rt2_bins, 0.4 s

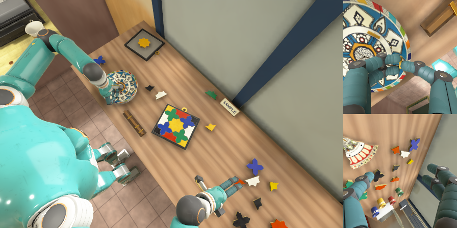R 477 -517 996, 54 -36 -76, 83 10 55, 96, tips 0 -59 145, 12 58 146, -12 51 146. L 379 149 880, 0 -1 -100, -75 -66 0, 0, tips 0 10 129, 12 -7 131, -12 -7 131. Base. Camera 389 -332 1636, 19 26 -94, 76 -65 -3

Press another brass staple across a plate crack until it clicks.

0 128 128 128 128 128 128 61 128 128 128 128 128 128 128 128 128 130 152 123 127 128 72 255 128 128 128 128 128 128 128 128 128 128 128 128
